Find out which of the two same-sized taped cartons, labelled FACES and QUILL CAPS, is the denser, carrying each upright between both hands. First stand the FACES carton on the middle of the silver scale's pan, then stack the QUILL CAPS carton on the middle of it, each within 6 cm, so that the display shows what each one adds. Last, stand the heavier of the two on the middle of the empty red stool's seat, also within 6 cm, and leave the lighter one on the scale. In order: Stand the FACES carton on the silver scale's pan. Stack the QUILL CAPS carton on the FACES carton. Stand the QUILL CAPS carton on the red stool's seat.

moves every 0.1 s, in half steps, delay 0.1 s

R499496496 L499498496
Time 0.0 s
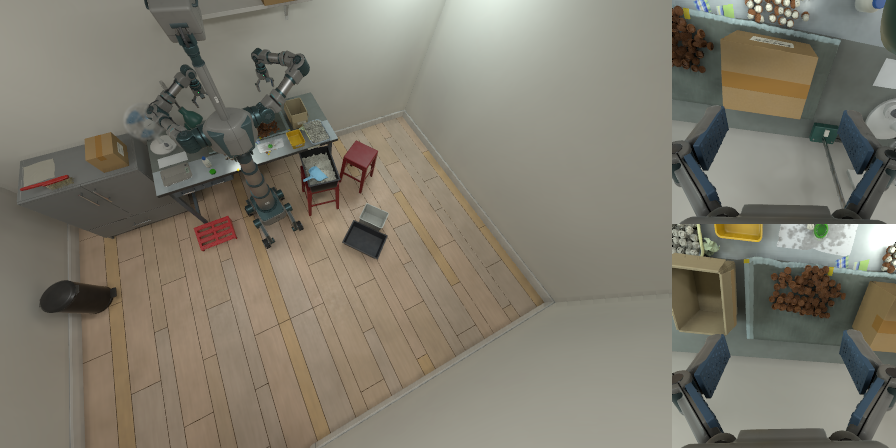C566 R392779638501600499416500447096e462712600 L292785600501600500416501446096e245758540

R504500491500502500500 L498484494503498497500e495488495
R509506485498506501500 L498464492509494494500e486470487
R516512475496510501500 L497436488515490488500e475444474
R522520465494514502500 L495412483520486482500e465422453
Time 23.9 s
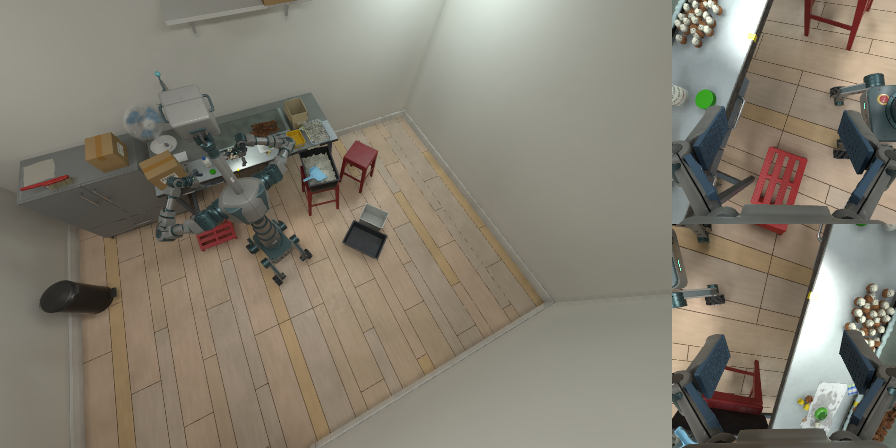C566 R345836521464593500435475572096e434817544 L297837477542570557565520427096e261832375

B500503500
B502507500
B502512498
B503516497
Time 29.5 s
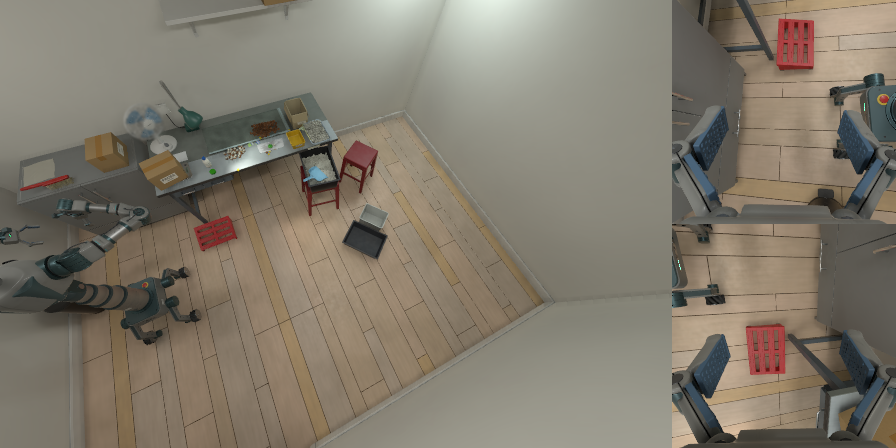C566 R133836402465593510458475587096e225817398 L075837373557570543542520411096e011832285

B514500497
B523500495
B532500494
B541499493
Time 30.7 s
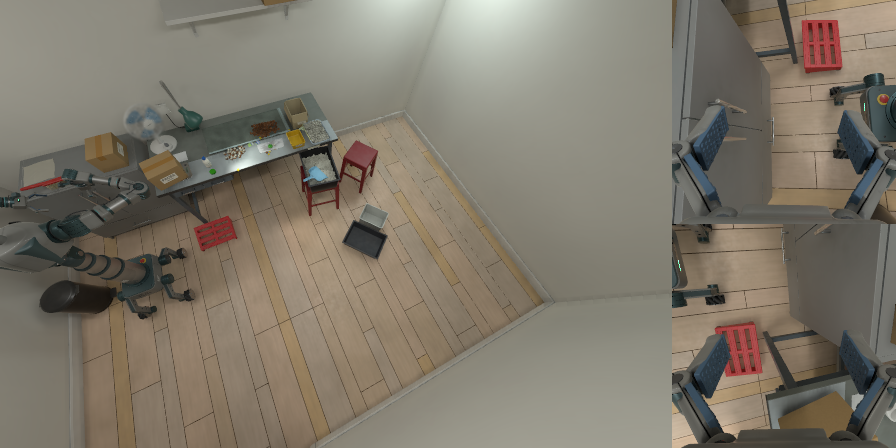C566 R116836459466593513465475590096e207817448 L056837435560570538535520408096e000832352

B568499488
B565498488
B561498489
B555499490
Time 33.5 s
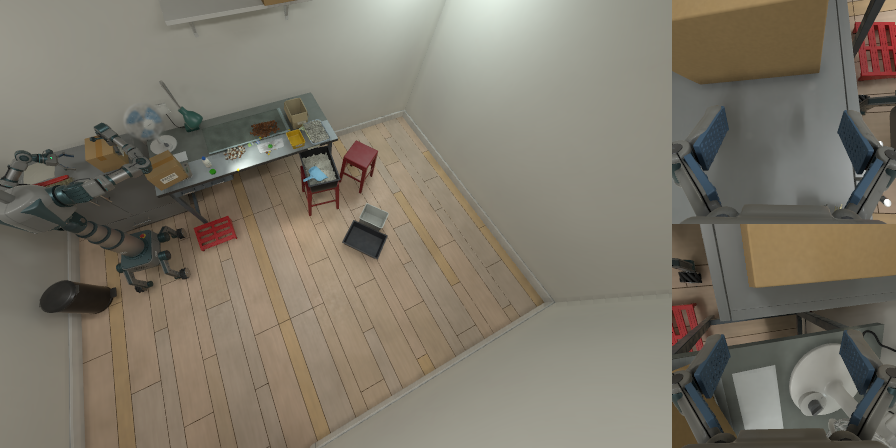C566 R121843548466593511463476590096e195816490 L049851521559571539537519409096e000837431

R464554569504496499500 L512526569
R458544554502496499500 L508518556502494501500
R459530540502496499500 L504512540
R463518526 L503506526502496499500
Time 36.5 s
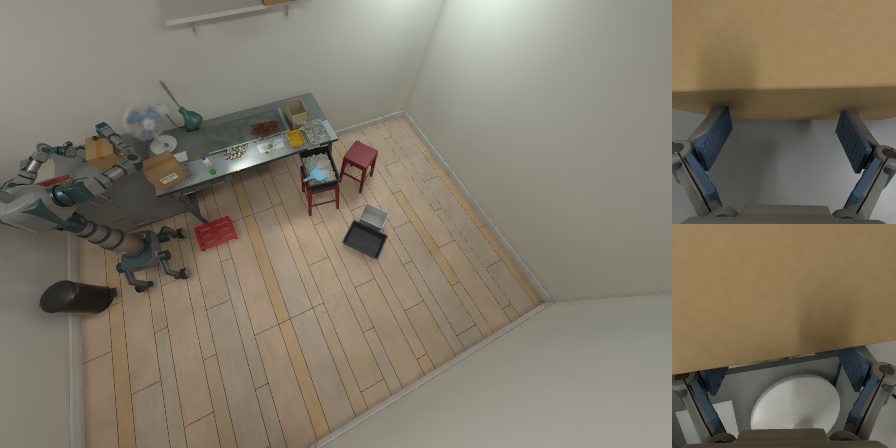C566 R104855561468594512460475588090e177820498 L059857542556572541540519411093e000835446

R473430482 L528426503
R472420480 L527414499
R472432480 L525428500
R473456482 L523452502505498495506
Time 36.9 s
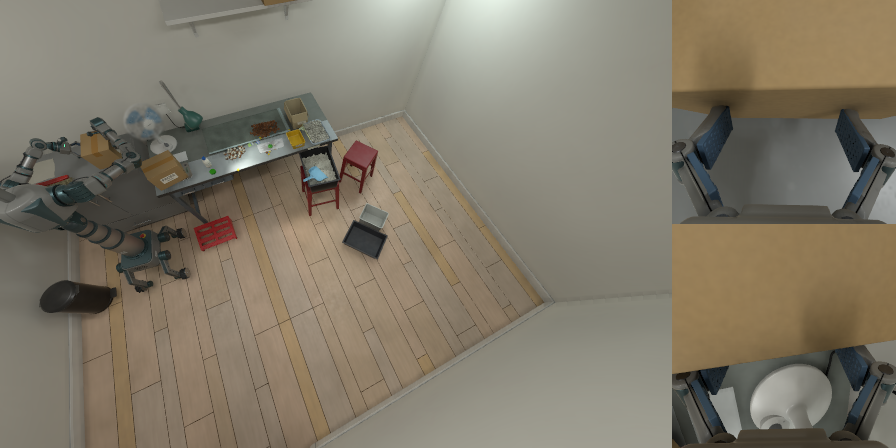C566 R104843561468594512460475588090e176815500 L060845541556572541540519410092e000830449

R471476485 L524470504
hold
hold
hold
hold
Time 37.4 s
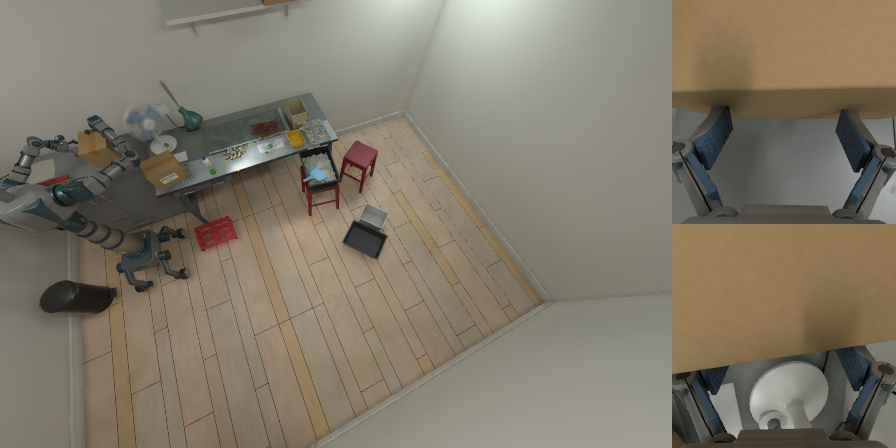C566 R104842562468594512460475588090e176814501 L059843542556572541540519410093e000830449

hold
R482476472500500506500 L532472496505502495500
R491462459500504506500 L538458488505506495500
R502446446498508507500 L546440480503510495500
R509436438498510507500 L553430474503512495500
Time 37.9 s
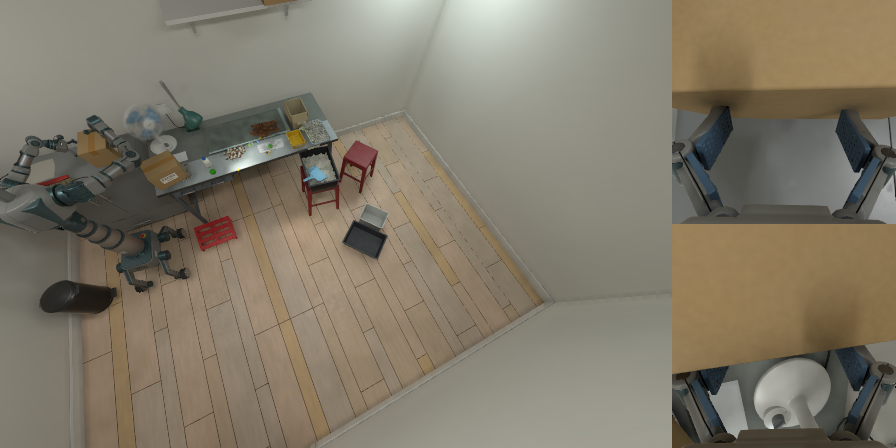C566 R107838558469594513463475590090e181813499 L061840540558572539537519409093e000828450

R513430432500512506500 L557426473503514495500
R514432434500512506500 L559428472503516495500
R514434434498512507500 L558430470502514493500
R514434434500512506500 L560430470502514493500
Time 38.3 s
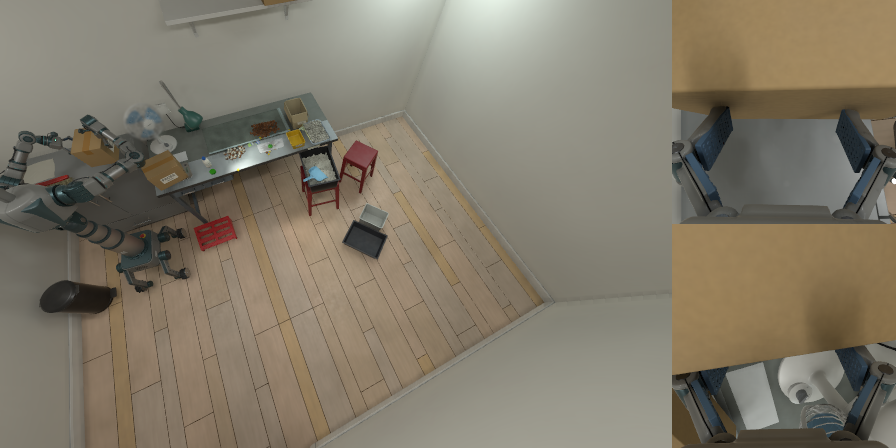C566 R115826547471594517474475593090e191809495 L068827534561572532526519405093e000823454

R514432436500512506500 L561430472503516495500
R513434439500512506500e524474490 L561430472503514495500
R505444447500510506500e522468490 L556442475502512493500
R496458460500506506500e513476495 L546456480502508493500
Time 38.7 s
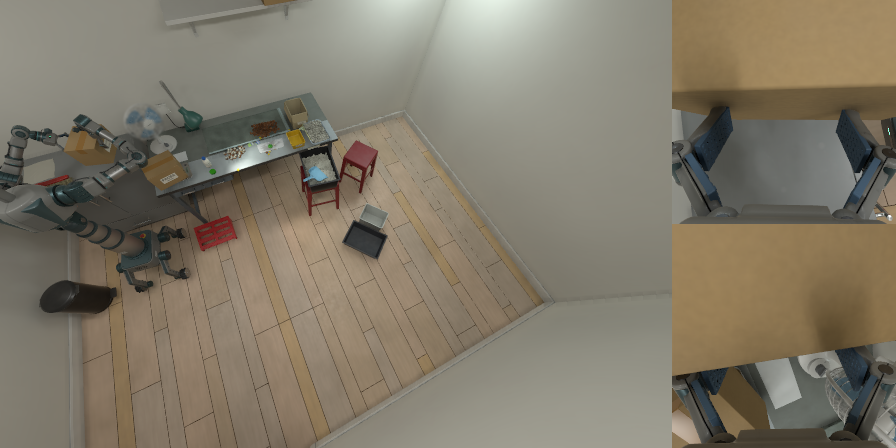C566 R123814536473594520485475596090e199803492 L075815529565572524515519403094e003817458

R485474475 L536472487
L529484492
hold
R475488490
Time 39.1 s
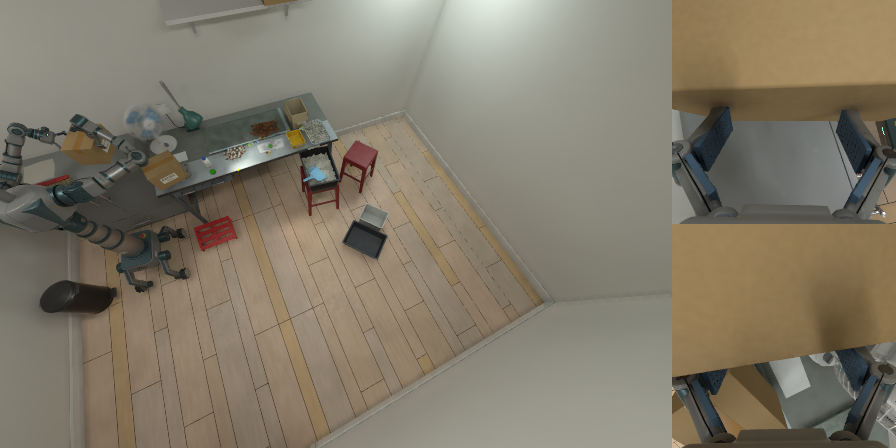C566 R125811534473594521488475596090e200801491 L077812528566572522512519403094e004816458

B500500499
B500501493
B500502480
B500504466
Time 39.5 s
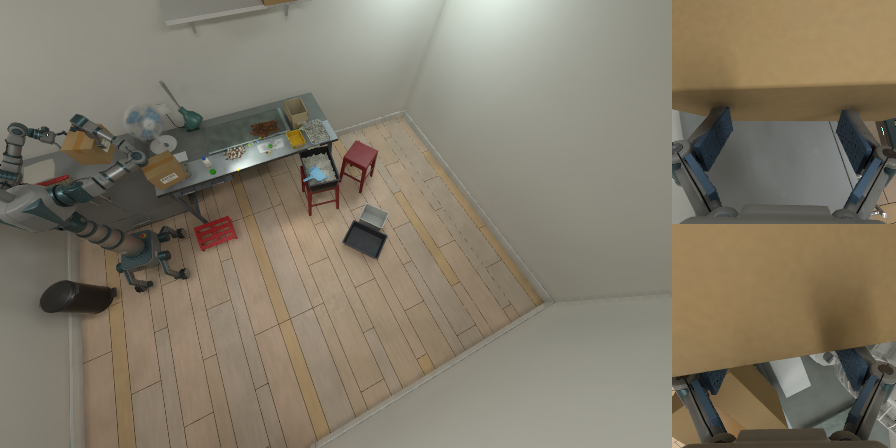C566 R127811533474594521489475596090e202801488 L079812528566572521510519402094e005816461

B500506453
B501507442
B501508434
B500509429
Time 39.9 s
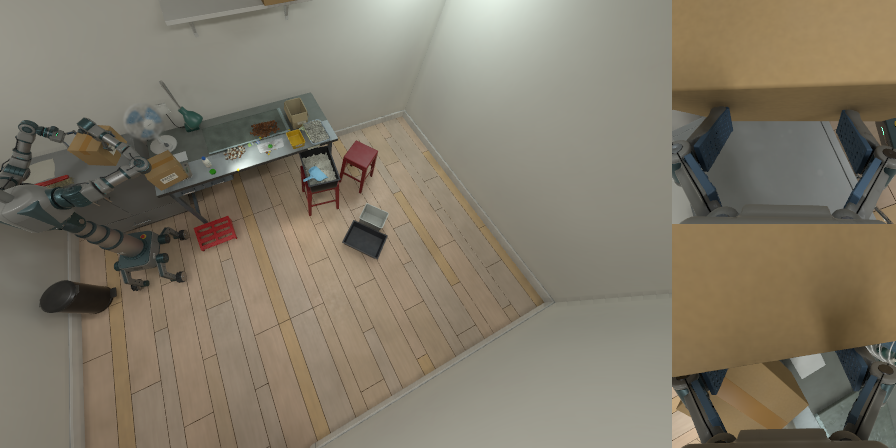C566 R146811526477594525504475597090e213801468 L097812528569572511496519402094e015816475

B500509427
B500509428
B500509432
B500508438
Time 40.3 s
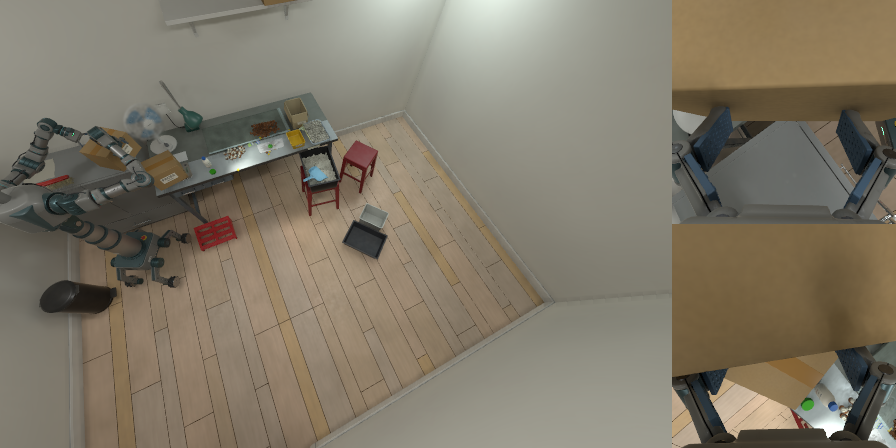C566 R169811512483594529525475594090e223801441 L122812524570572496475519405094e030816489

B500506448
B500505460
B500503474
B500501489
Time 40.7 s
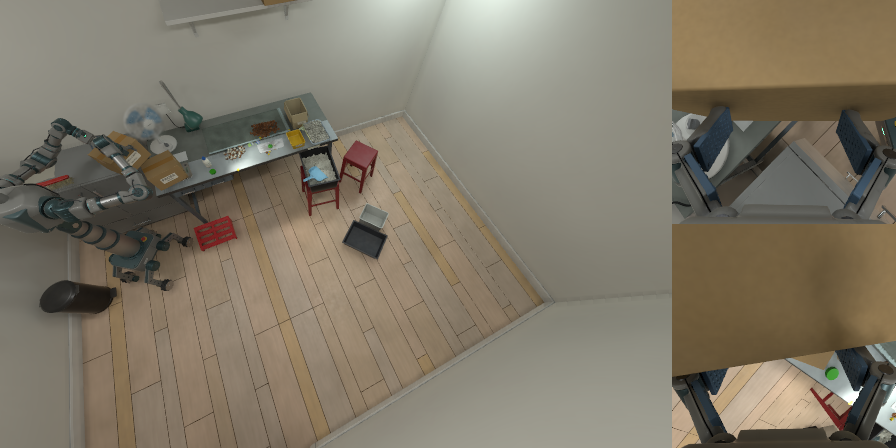C566 R183811500487594532538475589090e225801424 L138812519568572486461519410094e040816496

hold
hold
R492492510 L538492488 B500500500
R517496516 L561496495
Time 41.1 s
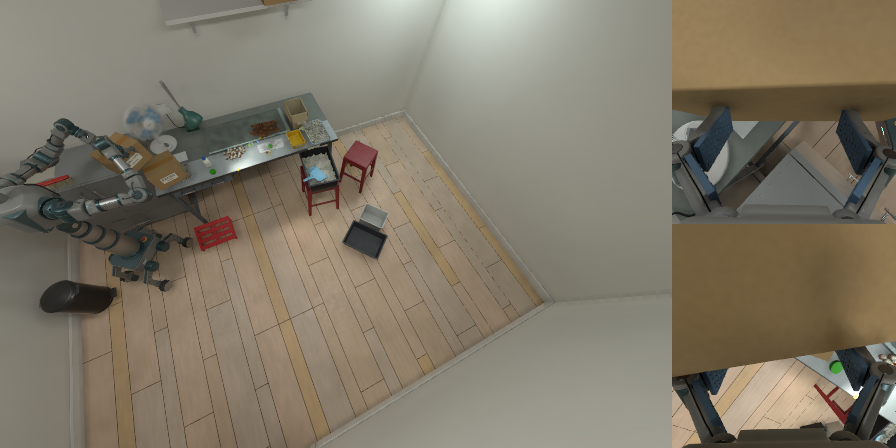C566 R184811499488594532539475589090e226801423 L139812519568572485460519410094e042815497

R544502526 L588500504
R562506533 L606504510
R569512534 L611510513
R564516533 L606514512
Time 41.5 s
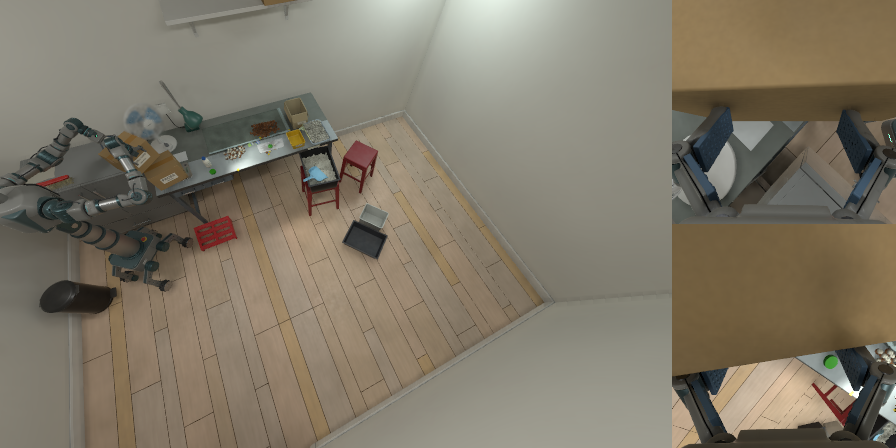C566 R199814504487594531539476589090e227802420 L155815524568572484460518410094e058810495

R547518529 L588516506
R527518524 L570514500
R506516517 L550512495500500494500
R490510511 L534506489
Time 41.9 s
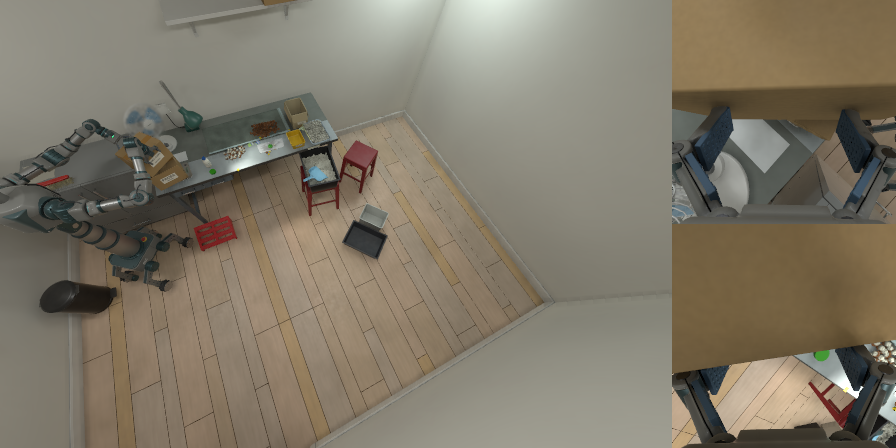C566 R214820509487594531539476589090e227803420 L169822529568572485460519410093e070805491

R479502506505498503500 L523498484
hold
hold
R474488505
